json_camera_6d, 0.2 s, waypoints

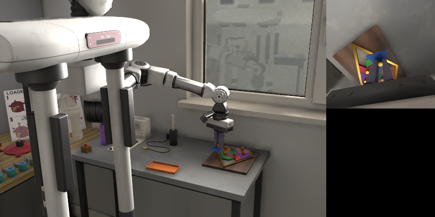R 243 157 1462, 2 96 29, -67 -20 71, 12. Base. Camera 651, -2 -96 -29
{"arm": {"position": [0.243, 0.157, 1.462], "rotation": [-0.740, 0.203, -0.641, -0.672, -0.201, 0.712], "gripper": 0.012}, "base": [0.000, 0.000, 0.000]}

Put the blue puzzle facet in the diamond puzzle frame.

{"arm": {"position": [0.259, 0.163, 1.439], "rotation": [-0.919, 0.127, -0.374, -0.395, -0.259, 0.881], "gripper": 0.000}, "base": [0.000, 0.000, 0.000]}
